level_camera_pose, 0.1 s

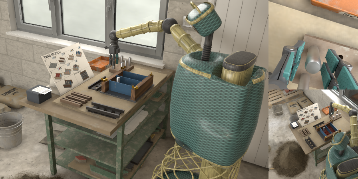R -132 810 2191, 0 100 0, 45 0 89, 44. Base. Camera 1654, 2 43 90, 100 -5 0
R467702798500600500545500589044 B500500500

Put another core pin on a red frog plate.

R467702798500600500545500589004
